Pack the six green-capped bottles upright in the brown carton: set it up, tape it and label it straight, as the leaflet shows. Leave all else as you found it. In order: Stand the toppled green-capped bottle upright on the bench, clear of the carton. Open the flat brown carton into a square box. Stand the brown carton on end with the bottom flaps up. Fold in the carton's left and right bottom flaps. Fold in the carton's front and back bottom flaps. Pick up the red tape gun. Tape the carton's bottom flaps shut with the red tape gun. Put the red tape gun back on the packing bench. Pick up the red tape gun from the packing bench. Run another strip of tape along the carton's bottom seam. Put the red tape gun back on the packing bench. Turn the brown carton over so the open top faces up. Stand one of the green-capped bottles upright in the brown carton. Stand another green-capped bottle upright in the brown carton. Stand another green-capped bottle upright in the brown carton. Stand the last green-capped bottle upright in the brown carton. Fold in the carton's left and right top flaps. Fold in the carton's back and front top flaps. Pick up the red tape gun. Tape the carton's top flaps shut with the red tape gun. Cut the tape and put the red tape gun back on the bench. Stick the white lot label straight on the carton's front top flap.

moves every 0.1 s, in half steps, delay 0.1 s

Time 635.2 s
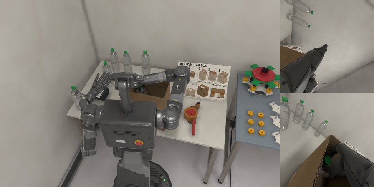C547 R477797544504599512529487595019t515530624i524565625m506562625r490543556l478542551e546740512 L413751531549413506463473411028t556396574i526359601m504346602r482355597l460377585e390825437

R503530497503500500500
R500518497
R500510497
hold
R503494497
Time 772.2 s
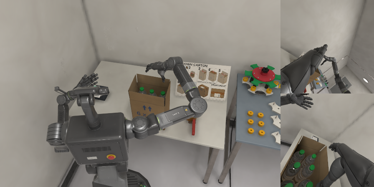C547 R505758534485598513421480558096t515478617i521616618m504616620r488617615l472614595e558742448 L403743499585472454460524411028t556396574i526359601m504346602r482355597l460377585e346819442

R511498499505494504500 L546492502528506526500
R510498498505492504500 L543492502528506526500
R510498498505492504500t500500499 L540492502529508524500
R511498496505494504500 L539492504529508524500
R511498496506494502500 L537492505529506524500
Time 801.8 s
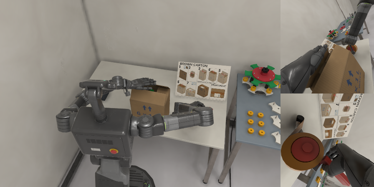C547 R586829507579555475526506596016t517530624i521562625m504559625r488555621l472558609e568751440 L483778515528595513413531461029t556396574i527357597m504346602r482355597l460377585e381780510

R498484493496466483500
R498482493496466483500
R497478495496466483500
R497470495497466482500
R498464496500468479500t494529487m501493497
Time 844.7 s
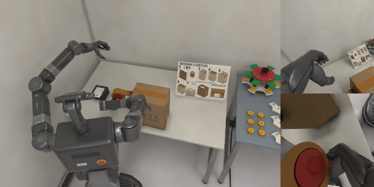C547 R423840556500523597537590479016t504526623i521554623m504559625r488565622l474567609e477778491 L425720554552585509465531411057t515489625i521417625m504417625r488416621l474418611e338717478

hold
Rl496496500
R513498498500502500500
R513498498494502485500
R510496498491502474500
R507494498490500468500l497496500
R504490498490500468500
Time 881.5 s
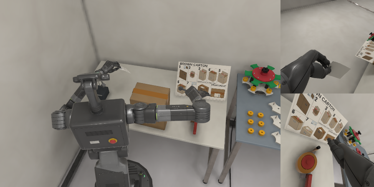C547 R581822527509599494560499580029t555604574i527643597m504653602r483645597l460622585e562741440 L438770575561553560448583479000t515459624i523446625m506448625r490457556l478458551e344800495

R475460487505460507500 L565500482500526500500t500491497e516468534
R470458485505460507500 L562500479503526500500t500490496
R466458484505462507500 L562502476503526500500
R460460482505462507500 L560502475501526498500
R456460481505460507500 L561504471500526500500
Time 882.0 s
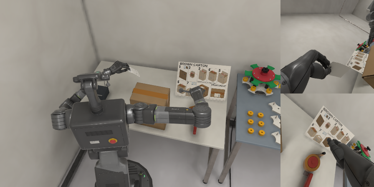C547 R574812523504600501529498596029t555604574i527643597m504653602r483645597l460622585e560735428 L456771570573552545445583493000t515459624i523447625m506449624r490457556l478458551e350793502

R454458480505460507500 L560506469500526500500
R451460480503462505500 L558506468503524500500
R449460480503462505500 L557504467503524500500
R446462480505460507500 L554502464502526501500
R443462481505460507500 L551500462500526500500e545486512
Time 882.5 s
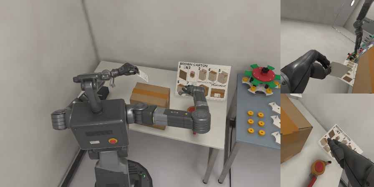C547 R562802518498600505494494600029t555604574i527643597m504653602r483645597l460622585e557733419 L473773561581552527444583507000t515459624i523447625m506449624r490457556l478458551e365794504

R440464481504460508500 L550498459500526500500e534476516
R439466480502460507500 L549498458502526501500e529468519
R437466481503460505500 L547498456502526501500e530466520
R437466481505462507500 L547498456500524500500e531466519
R437466481505462507500 L547496456501524498500e536464517
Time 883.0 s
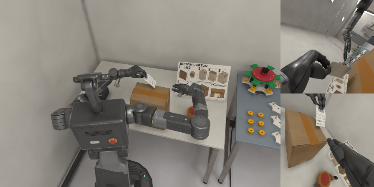C547 R546793513490599507459489590029t555604574i527643597m504653602r483645597l460622585e556738413 L487773549585553508447582521000t515459624i523447625m506449624r490457556l478458551e374788508

R452472486503470505500 L537496466503520500500e532470511
R474486494500484503500 Le519484505
hold
hold
L497498500
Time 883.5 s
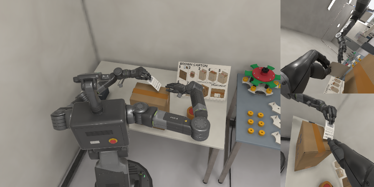C547 R538788510485599507444486582029t555604574i527643597m504653602r483645597l460622585e556740412 L494772543585553499450582528000t515459624i523447625m506449624r490457556l478458551e379783511

hold
hold
R499500502 L498496499
R499500502
hold
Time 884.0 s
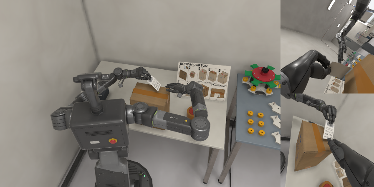C547 R538789511485599507444486582029t555604574i527643597m504653602r483645597l460622585e556740413 L494772543585552499450582527000t515459624i523447625m506449624r490457556l478458551e379783511

hold
R497496500 L496510499e497500500
R496496502 L493524496502498501500t501489497e487500502
R493498502 L493532496e486502501
R489500504 L490530499e489500501
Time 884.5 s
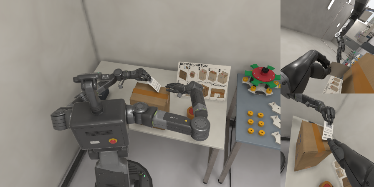C547 R538789511485599507444486582029t555604574i527643597m504653602r483645597l460622585e556740413 L493775543585553500449581527000t515459624i523447625m506449624r490457556l478458551e378783511

R479504506 L486530504e489500501
R471510510 L481528507e486500501
R464512512 L479526506e486498501
R462512515 L482524506e489498501
R457514514 L485524506e493502499
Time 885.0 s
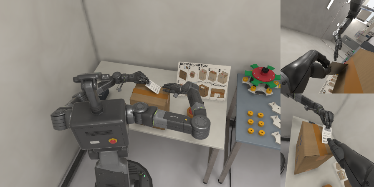C547 R532791513485599506444486582029t555604574i527643597m504653602r483645597l460622585e556739415 L490783544585553500449582527000t515459624i523447625m506449624r490457556l478458551e373783511

R457516514 L486522504e497508497
R460516513 L490520502e500510494
R463518510 L490520502e502510494
R468522510 L492520501e502510494
R475524508 L494520500e502510494
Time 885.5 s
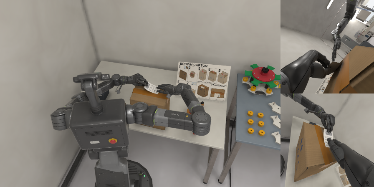C547 R522796516485599506444487582029t555604574i527643597m504653602r483645597l460622585e558739420 L487789545585553500449581528000t515459624i523447625m506449624r490457556l478458551e372785510

R481526507 L496518502e504508495
R486526504 L496512502
R490526502
R496524499
R498516499
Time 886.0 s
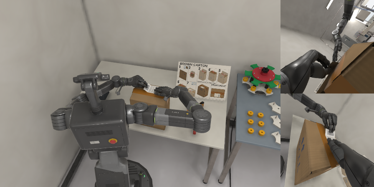C547 R518804517485599506444486582029t555604574i527643597m504653602r483645597l460622585e559739424 L486793545585553500449581528000t515459624i523447625m506449624r490457556l478458551e372787509

hold
Rr500499501
Rm499498503r500499502
hold
Rm499497503
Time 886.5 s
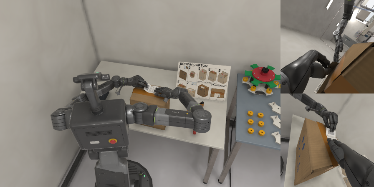C547 R518805517485599508444485582030t555604574i527643597m505655600r483645597l460622585e559739424 L486793545585553500449581528000t515459624i523447625m506449624r490457556l478458551e372787509

Rm499497503
Rm499497503r499499501 L496498502
Rm499497504r499500500
Lt501489496m500505498
Lt501487495
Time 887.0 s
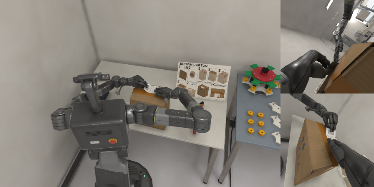C547 R518805517485599508444485582030t555604574i527643597m504655601r482645597l460622585e559739424 L486793545585553500449581528000t515459624i523447625m506449624r490457556l478458551e372787509

hold
Lt500494497i500503499m499503498
L499496502t500501500i500501500m499500500
L500494500i500499500m500499500
L500492500t500502500i500498500m500498500
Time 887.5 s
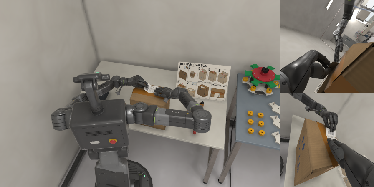C547 R518805517485599508444485582030t555604574i527643597m504654601r482645597l460622585e559739424 L487793545585553500449581528000t516460624i523446625m506448625r490457556l478458551e372787509

L500494500t499502500i500497500m500497500
Rr501500500 L500494500t499503500i500496500m500497500
L500494500t499509500i500491500m500491500r500502504l501502502
L500494500t499510499i500493500l500501502
Rr500499501 L490494502t498509499r500502507l501502505
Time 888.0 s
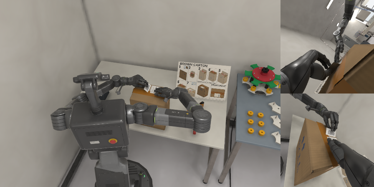C547 R518805517485599508444485582030t555604574i527643597m504654601r482646597l460622585e559739424 L487791545585553500449581528011t516466624i523440625m506441625r490458558l478459552e372786509

L471496510t498506500m500497501l500501503
R497500500r499500500 L455496517t498503500l501502504
Rr500499500 L445494519t499500500r500500502l501501503e471508494
R497502500 L446480517t500497500r500500502e470502498
R500504500m500496503 L444462520r500500502l500500502e461486506
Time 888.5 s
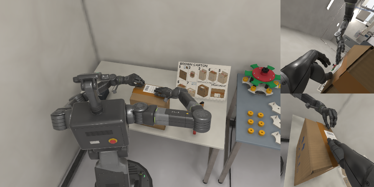C547 R518805517485599508444485582030t555604574i527643597m504654601r482645597l460622585e559739424 L478790547585553500449582527021t514473624i523437625m506437625r490459564l479461557e367787509

R497506500r500499502 L444446520r500500502e456472512
R492506504m500495504r500499502 L444438520l500500501e458468512
R481506507 L450438516e465468510
R467506514m500495505r500499501 L462442515e474470509
R456506518m500495506 L471448512e481472510
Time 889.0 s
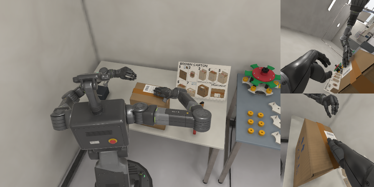C547 R516805518485598509445484582030t555604574i527643597m503653600r482645597l460622585e560739425 L465776552585553500449581528019t515470624i523437625m506437626r490459566l479461559e356781511

R451506521m501495506 L474450512e482474509
R451506521 L474448509e484472507
R451504521m502493508r500499502 L474450509e488476505
R453504515m502495506 L477454509e495486503
R459506505m503495506r501498502 L481464507e499494502
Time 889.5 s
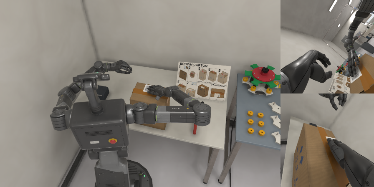C547 R504805524484598509445483582030t555604574i527643597m502653601r482646597l460622585e562739435 L458763554585553500449581528019t515470624i523437625m506437626r490459566l479461559e351774513

R475506489m504495507r501497503 L487474502
R497506476
R520506470m504494507r501498502
R544504469 L498498499
R560504472m501492508
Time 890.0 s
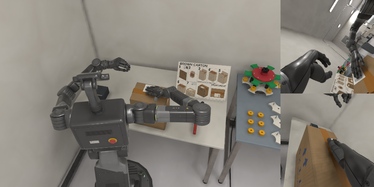C547 R503805521484598509445484582031t555604574i527643597m507655600r483646596l460622585e562739434 L456759555585553500449581527019t515470624i523437625m506437626r490459566l479461559e351773513

R566504474m499493508e490500453
R566504474m498494507r499498503
R566504474m497493508
R554504480m497494507
Rm496494507r498498502
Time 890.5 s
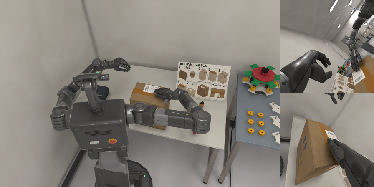C547 R520806515485598509444484581030t555604574i527643597m509655600r483646597l460622585e559739422 L457758555585553500449581528019t515470624i523437625m506437626r490459566l479461559e351773513

Rm495494507r498499501
R503504497
Rm494493507r499497503
Rm493493507r499497503
Rm493492508
Rm493490509r499496504
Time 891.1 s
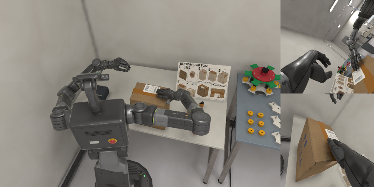C547 R521805514485598509443484581030t555604574i527643597m506655600r482645597l460622585e558739420 L456758555585553500449581528019t515470624i523437625m506437626r490459566l479461559e351773513

Rm494490510 L500500500
hold
Rm495492509
Rm495491509
Rm495490510
R504498498r500497504
R513466500
R523430504m495491509
R526406501m499498502r500501498
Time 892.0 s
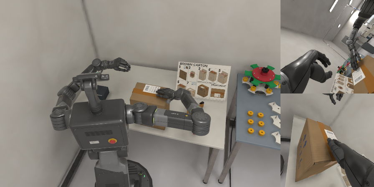C547 R522803514485599508444485581027t555604574i527643597m501648607r482642600l460622585e558739419 L457759555585553500449581527019t515470624i523437625m506437626r490459566l479461559e351773513

R525400495m503506494r500503497
R528400492m505508492
R529404490m504507493r501502498
R530406489
R527410489
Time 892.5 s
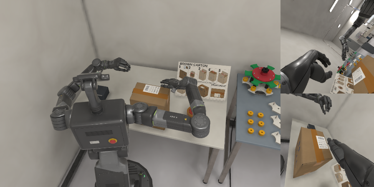C547 R530778513485599507444486582029t555604574i527643597m504652603r482645598l460622585e557738415 L457759555585553500449581528019t515470624i523437625m506437626r490459566l479461559e351773513

R516442493
hold
hold
hold
hold
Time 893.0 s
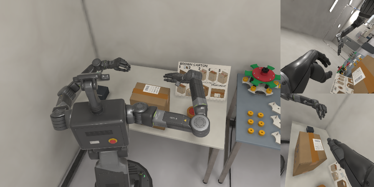C547 R535766512485599507444486582030t555604574i527643597m504653602r483645597l460622585e557738415 L457759555585553500449581528019t515470624i523437625m506437626r490459566l479461559e351773513

hold
hold
hold
hold
hold
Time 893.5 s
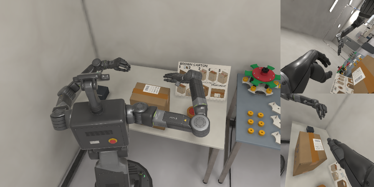C547 R534766512485599507444486582030t555604574i527643597m504653602r483645597l460622585e557737415 L457759555585553500449581528019t515470624i523437625m506437626r490459566l479461559e351773513

hold
hold
hold
hold
hold
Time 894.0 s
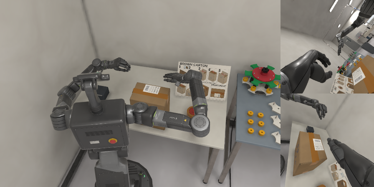C547 R534766512485599507444486582030t555604574i527643597m504653602r483645597l460622585e557737415 L457759555585553500449581528019t515470624i523437625m506437626r490459566l479461559e351773513

done
